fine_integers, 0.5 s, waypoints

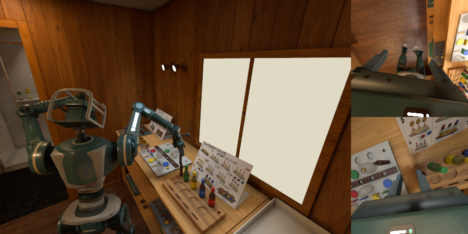R 232 -580 220, 8 -25 -97, -96 -29 0, 38. L 400 117 435, 0 0 -100, 0 -100 0, 110. Base. Camera -795 -366 893, 93 -15 -34, -16 -99 0
23211,-58033,21954,23851,-17706,3185,3796,39983,11677,43482,31411,22,11,11000,0,0,0

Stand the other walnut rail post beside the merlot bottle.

36501,-60134,17557,19406,-22038,2624,3797,40019,11627,43470,31409,20,3,11000,6,9,-1
